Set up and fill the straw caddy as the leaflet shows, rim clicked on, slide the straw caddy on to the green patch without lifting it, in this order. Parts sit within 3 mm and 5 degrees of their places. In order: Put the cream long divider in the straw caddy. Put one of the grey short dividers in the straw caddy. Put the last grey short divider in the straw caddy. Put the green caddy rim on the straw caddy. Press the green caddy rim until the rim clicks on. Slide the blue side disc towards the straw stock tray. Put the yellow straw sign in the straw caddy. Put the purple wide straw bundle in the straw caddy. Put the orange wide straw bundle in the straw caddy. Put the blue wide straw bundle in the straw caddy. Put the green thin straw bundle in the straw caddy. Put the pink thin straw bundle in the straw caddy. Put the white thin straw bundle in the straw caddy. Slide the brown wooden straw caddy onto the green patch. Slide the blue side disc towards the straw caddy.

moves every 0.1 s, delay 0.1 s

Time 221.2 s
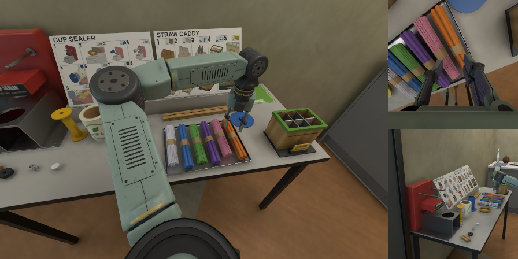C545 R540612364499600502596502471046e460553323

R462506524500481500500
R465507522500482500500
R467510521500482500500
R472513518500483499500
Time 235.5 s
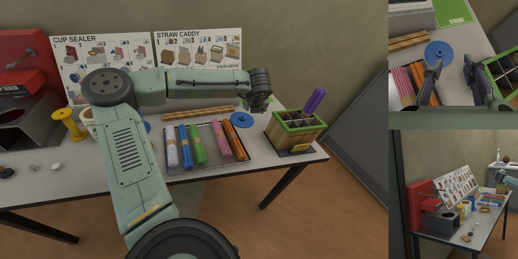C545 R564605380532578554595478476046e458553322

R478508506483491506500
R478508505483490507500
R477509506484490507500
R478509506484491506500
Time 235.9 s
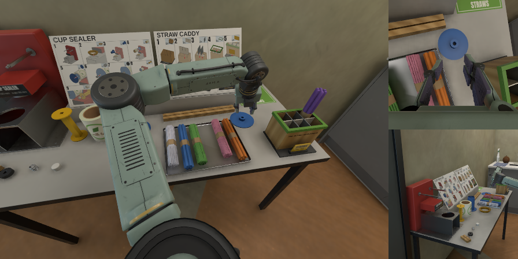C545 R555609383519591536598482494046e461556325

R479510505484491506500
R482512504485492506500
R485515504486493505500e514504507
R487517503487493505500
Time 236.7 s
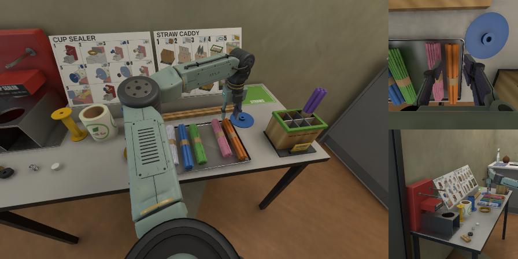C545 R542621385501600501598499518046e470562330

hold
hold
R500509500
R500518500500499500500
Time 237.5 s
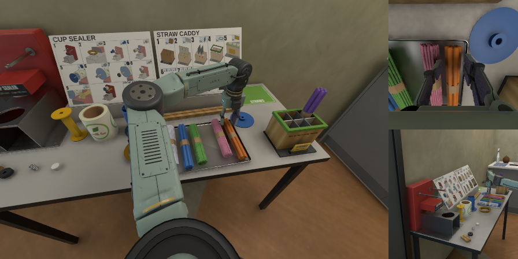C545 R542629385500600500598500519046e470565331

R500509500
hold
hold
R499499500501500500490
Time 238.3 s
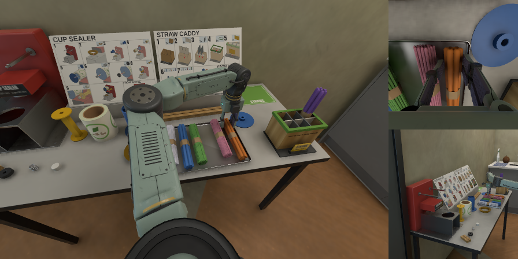C545 R542633385500600501598500519038e470567331

hold
hold
hold
R501487500501501500500
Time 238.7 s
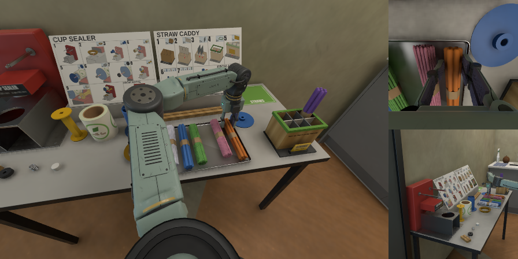C545 R542633385500600501598500519037e470567331

R504473499503502499500
R508458495506503498500e495476493
R512452489509505497500e491470489
R516451484513507495500
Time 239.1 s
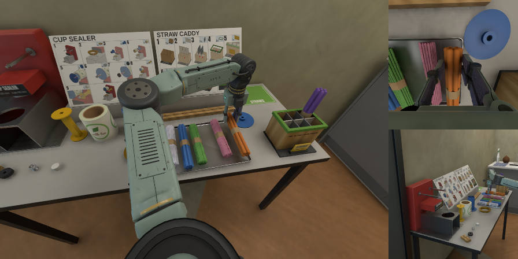C545 R545620384502600507599497516037e469563330

R519454478515508494500
R520459475516508494500e484487488
R521462474516508494500e487495492
R521464474516509494500
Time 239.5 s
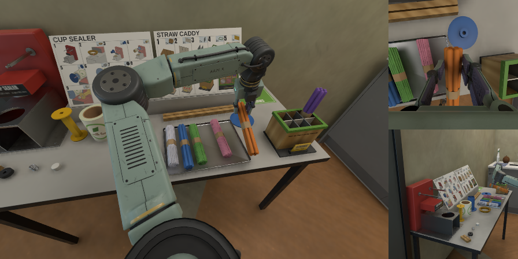C545 R552602375512595528599487503037e463553324

R521464474516509494500
R520465474516509494500e493502497
R522464474516509494500e496503499
R521465475516509494500
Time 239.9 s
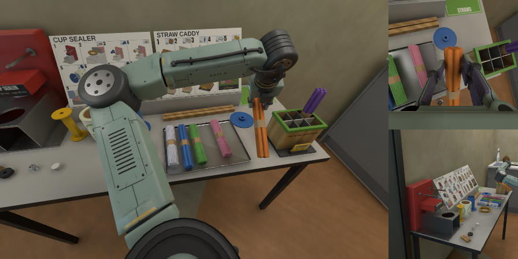C545 R561587364525585547597480486037e458551322

R521464474516509494500
R521464473516509494500e501498500
R521465475516508494500e505505506
R522466477517509493500
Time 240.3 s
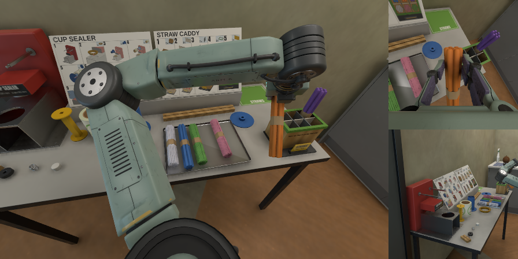C545 R570571353538569561592477469037e458549320

R522468480517509493500
R522471486517509494500
R523475493516509494500
R524483504516509494500
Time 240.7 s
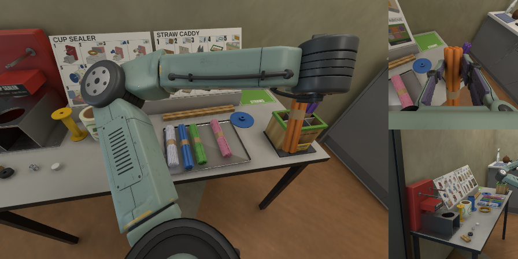C545 R579559346552549570585479452037e461549322

R523490515517509494500
R524495524517509493500
R525498530517509493500
R525500532517509493500
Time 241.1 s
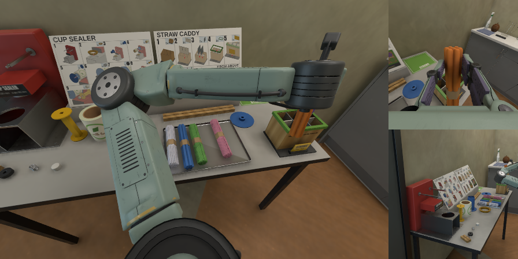C545 R589554352564527572577484438037e462553324

R525501532517509494500
R524501532517509494500
R523502530516508494500
R518507524512506495500
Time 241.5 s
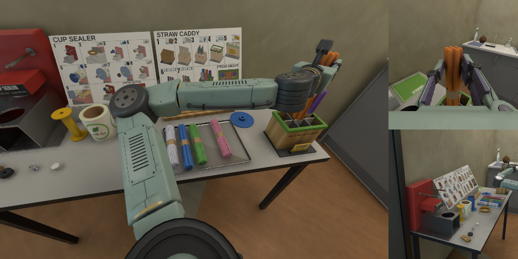C545 R600554365574504567567495426037e465566329

R511512516508504497500
R505509507
R501504502502501499500
hold
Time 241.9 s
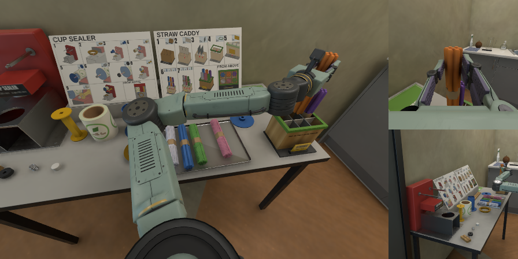C545 R604557370577495563563500422037e468577331

R499501501500500500500
hold
R499505500
R498510500
R498513500
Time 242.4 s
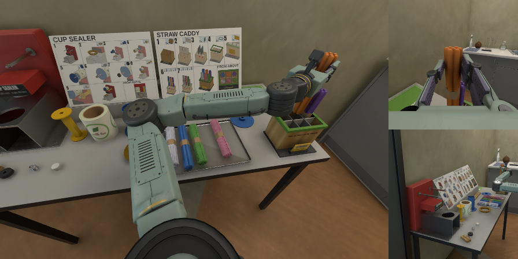C545 R604558371578494563563500422037e467579331

R499513500
R501517500
R501521501499499501500
R502528501
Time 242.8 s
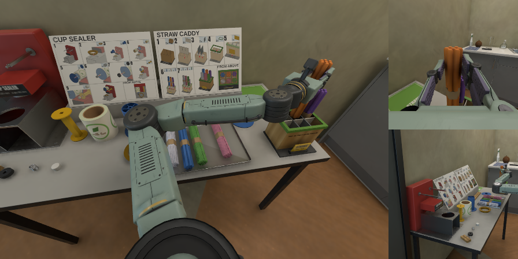C545 R603564371578494563563500422037e467584331

R502532501
R502533502499500501500
R503534503498500502500
R503531503498500503500
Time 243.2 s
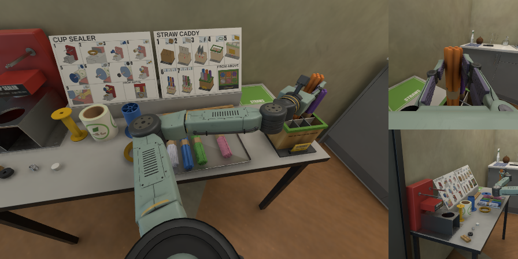C545 R604576371577496564564500423037e467592331

R503529502
R502522502499500501500
R501515501
R500506500
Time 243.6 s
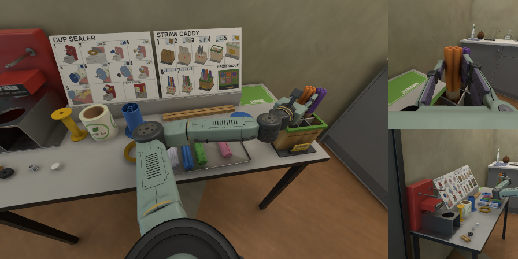C545 R605588372577500564564500423037e468599330

R500502500
hold
hold
R500500500500500500509
hold
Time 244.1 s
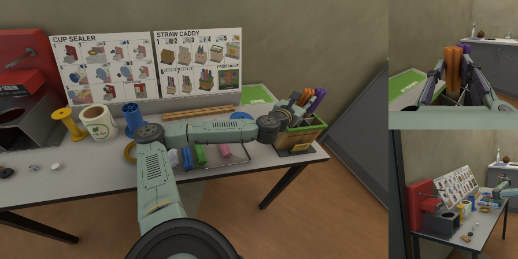C545 R605590372577500564564500423037e468600330

hold
hold
hold
hold
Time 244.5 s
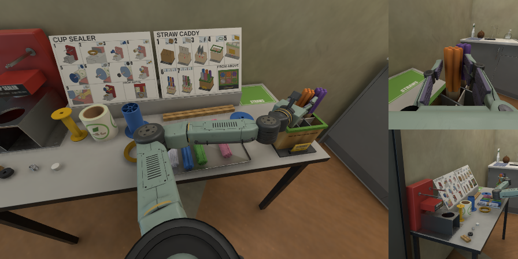C545 R605590372577500564564500423046e468600330

hold
hold
R490499492
R479497484499500501500
R468497481495500503500
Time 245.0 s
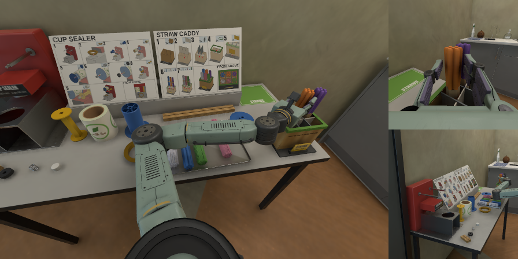C545 R602590370577500564564500423046e467600329

R464500484491499505500
R466504492487498508500
R471507499485497509500e477454491
R474507504483497510500
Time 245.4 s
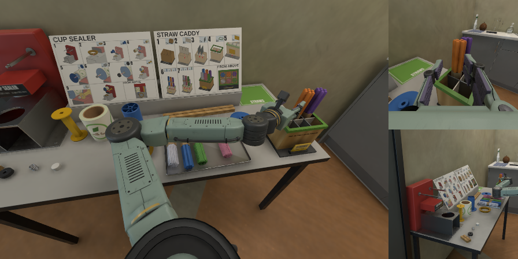C545 R589590365575515564565495424046e454590325

R474508504483497510500
R474507504483497510500
R474507504483497510500
R474507504483497510500e494452482
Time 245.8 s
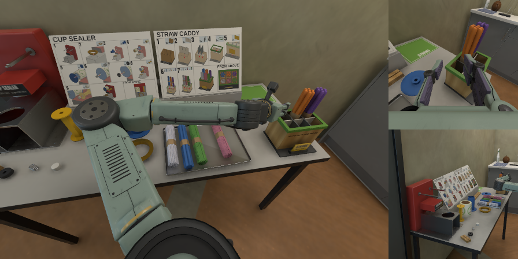C545 R578593367569540561570486430046e447569319

R474507504483497510500e495467485
R472507503483496510500e494483489
R470508503483495509500
R465509504483494509500e493493491
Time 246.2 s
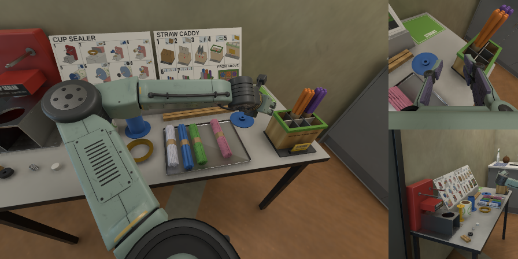C545 R567596368559562552576481437046e444555313

R462509504484492508500e491505494
R458511504485491508500e490508494
R454512504485489508500e490502491
R453511505486488508500e490495488
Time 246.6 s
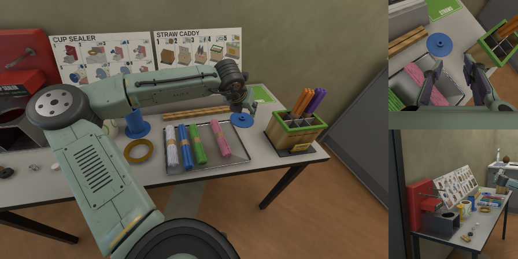C545 R550600370546578542584477451046e440555309

R450511505487487508500e490494487
R450511505487487507500e491493487
R448511505487486507500e491493487
R449511505488486507500e493494489
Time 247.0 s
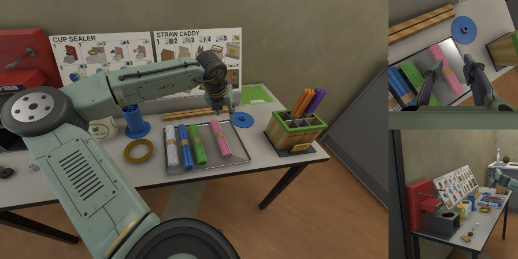C545 R530604372530589533594479472046e435553304

R449511505489486508500e494498492
R449512505488486508500e493510497
R452512504488487507500
R454514504488487507500
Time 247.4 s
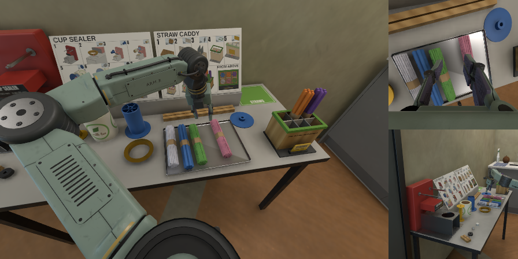C545 R509609374516596522599485494046e432554301

R459514504489488507500
R465517503490489506500
R471519502490490506500e504500505
R482521501492493505500e506502508
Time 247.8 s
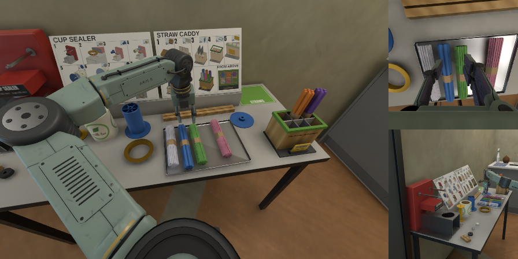C545 R492616375505600508599494512046e431556301

R491519501494495504500e507502509
R496513501496497502500
hold
hold
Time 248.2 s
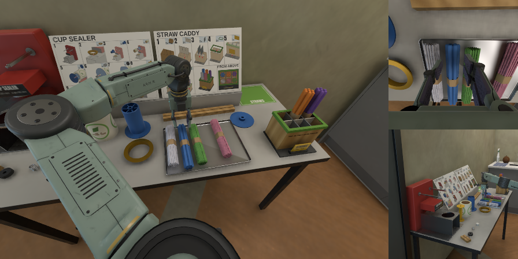C545 R488622375501600499598500519046e433557304

hold
R500509499501500501500
R499517499
R499520499
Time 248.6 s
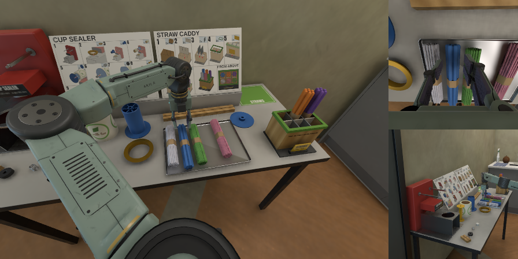C545 R488624375500600500598500519046e433558304

R500517500
R500516500
R500514500e499503500
R500508500e500500500
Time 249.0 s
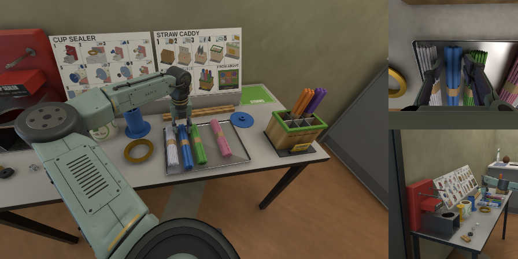C545 R488631375500600500598500519046e432562304

hold
R500500500
R500500500500500500490
hold
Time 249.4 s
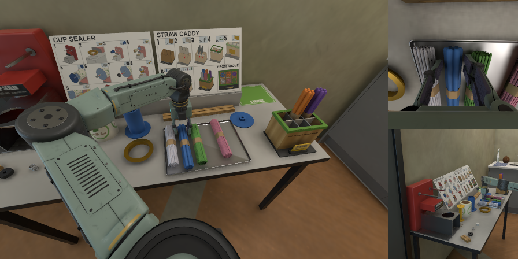C545 R488633375500600500598500519046e432562305

R500500500
hold
R500500500500500500497
hold
hold
